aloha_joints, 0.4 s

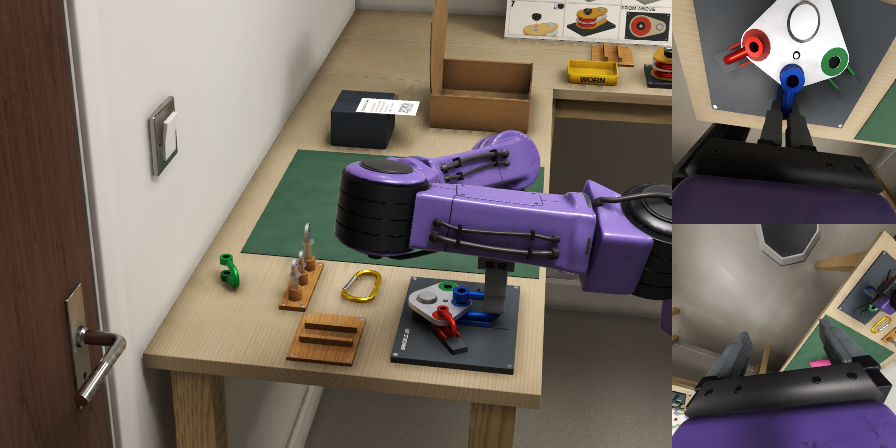R joints 150 37 73 110 101 117 -152, 345 -100 352, 0 0 -100, 0 100 0, 94. L joints 105 63 66 129 -63 -93 -36, 390 207 46, 0 0 -100, 78 -62 0, 12. Torso joints 760. Camera -700 1032 839, 79 -42 -45, -47 -88 0
[1.837, 1.097, 1.158, 2.248, -1.095, -1.621, -0.634, 0.13, 2.620, 0.646, 1.267, 1.916, 1.767, 2.047, -2.647, 1.00, 0.760]

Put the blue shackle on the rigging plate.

[1.836, 1.097, 1.158, 2.245, -1.095, -1.619, -0.639, 0.36, 2.620, 0.645, 1.267, 1.916, 1.767, 2.047, -2.647, 1.00, 0.760]
